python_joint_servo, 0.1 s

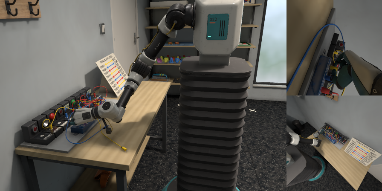R joints -19 36 66 -44 -63 53, 187 -683 784, -51 -75 -42, 80 -59 7, 0, tips 16 35 106, 19 57 108, 7 45 62, -10 43 55, -22 42 51. Torso joints 396. Base. Camera 1144 -62 1307, -91 -24 -34, -24 97 -3
arm.servo_j([-0.326, 0.633, 1.157, -0.775, -1.092, 0.922])
arm.gripper.move(0.000)
arm.move_thumb(0.016, 0.035, 0.106)
arm.move_index(0.019, 0.057, 0.108)
arm.move_middle(0.007, 0.045, 0.062)
arm.move_ring(-0.010, 0.043, 0.055)
arm.move_little(-0.022, 0.042, 0.051)
torso.move(0.396)
base.move(0.000, 0.000, 0.000)

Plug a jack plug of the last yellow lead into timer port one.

arm.servo_j([-0.318, 0.615, 1.119, -0.802, -1.072, 0.947])
arm.move_thumb(0.020, 0.056, 0.092)
arm.move_index(0.023, 0.036, 0.094)
arm.move_middle(0.007, 0.045, 0.063)
arm.move_little(-0.021, 0.042, 0.051)
